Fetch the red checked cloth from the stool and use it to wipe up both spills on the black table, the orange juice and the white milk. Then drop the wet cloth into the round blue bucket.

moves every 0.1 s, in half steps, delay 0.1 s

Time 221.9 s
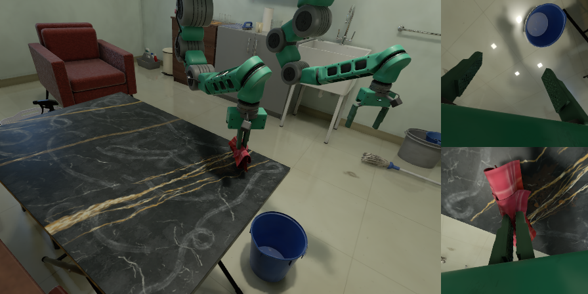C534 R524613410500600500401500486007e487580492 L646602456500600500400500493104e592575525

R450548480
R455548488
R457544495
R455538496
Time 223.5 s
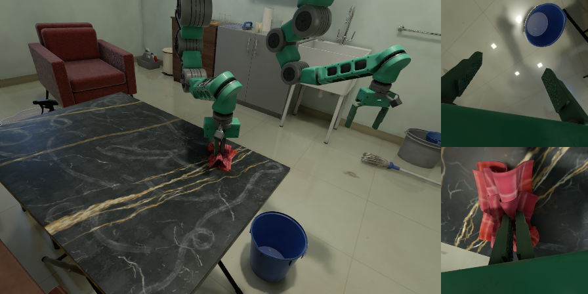C534 R512626419500600499401500486007e480588505 L646603456500600500400500493104e592575525

R558508480
R546508467
R517506457
R486506455
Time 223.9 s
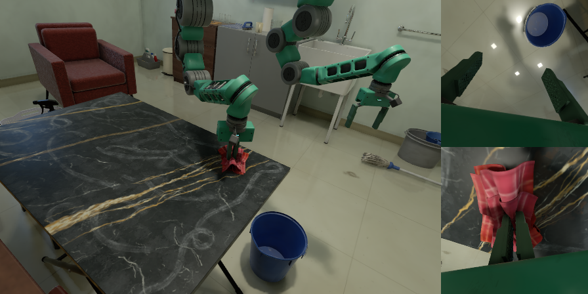C534 R520626413500600500401500486007e484588497 L647602456500600500400500493104e592575525

R460508462
R446508474
R437508486
R436508496
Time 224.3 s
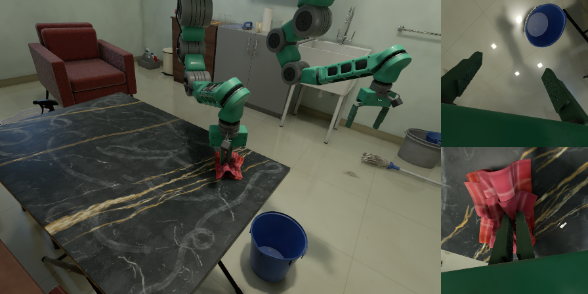C534 R511626406501600500401501486007e483587494 L647602456500600500400500493104e592575525

R437508509
R441508521
R461508539
R486506550
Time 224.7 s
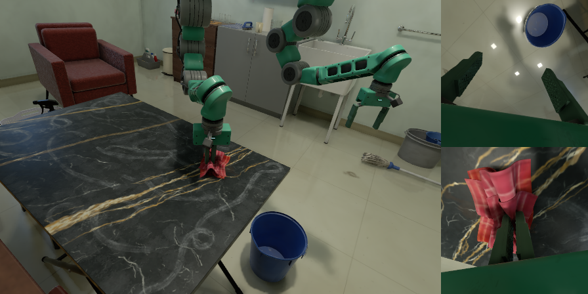C534 R500626410501600499401501486007e479588500 L647602456500600500400500493104e592575525

R518508551
R544508543
R559508532
R563506525
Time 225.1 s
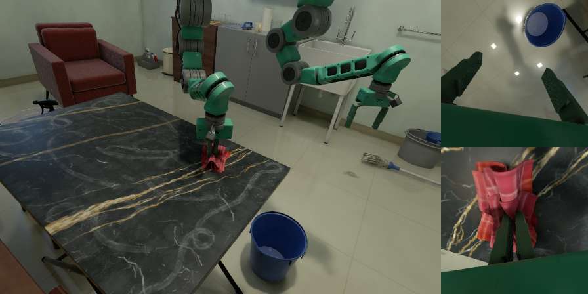C534 R506626418500600499401500486007e479589505 L646603456500600500400500493104e592575525

R566500524
R566490524
R565464521
R562438516
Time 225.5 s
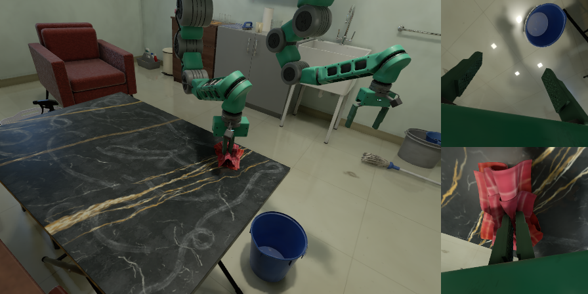C534 R518625422500600500401500486007e480589505 L646602456500600500400500493104e592575525

R566426506
R568430499
R561444494
R547462493
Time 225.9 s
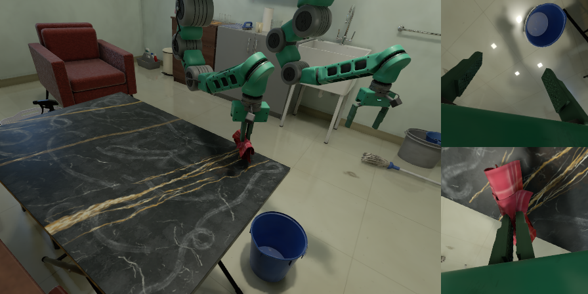C534 R533609422500600500401500486007e487581497 L647602456500600500400500493104e592575525

R525480496
hold
hold
hold
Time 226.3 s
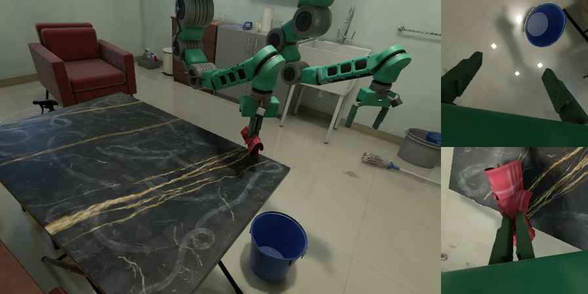C534 R536607422500600500401500486007e488579495 L646602456500600500400500493104e592575525

hold
hold
hold
hold
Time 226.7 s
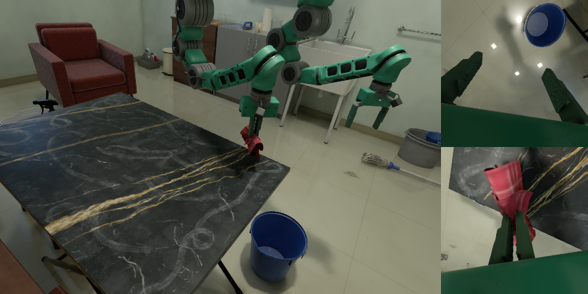C534 R536607422500600500401500486007e488579495 L646602456500600500400500493104e592575525

hold
hold
hold
hold
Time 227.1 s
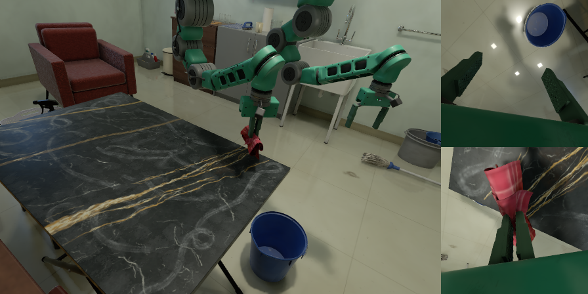C534 R536607422500600500401500486007e488579495 L646602456500600500400500493104e592575525

hold
hold
hold
hold
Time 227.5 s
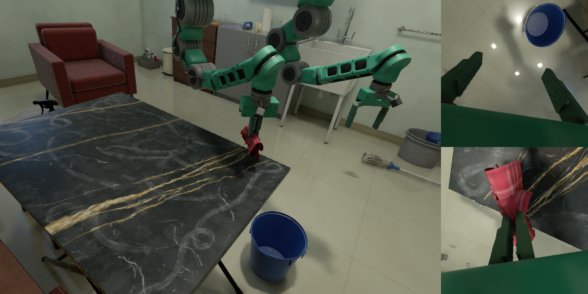C534 R536607422500600500401500486007e488579495 L646602456500600500400500493104e592575525

hold
hold
B500501505
B499503516
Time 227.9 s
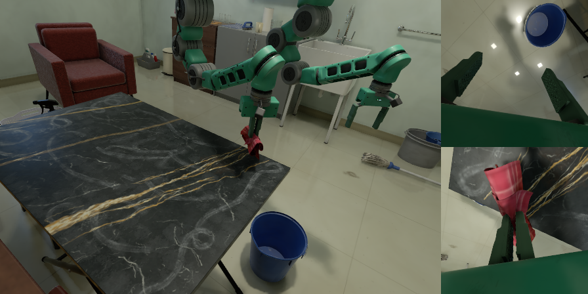C534 R536607422500600500401500486007e488579495 L647602456500600500400500493104e592575525

B497507530
B496510544
B495512556
B494514564
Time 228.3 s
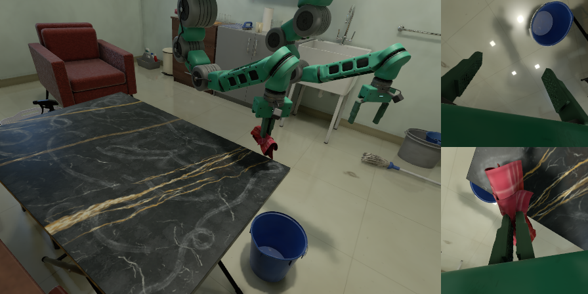C534 R552607425500600500404500473007e496579492 L658602473500600500402500480104e594575534

B493515569
B493515571
B493514570
B494514566
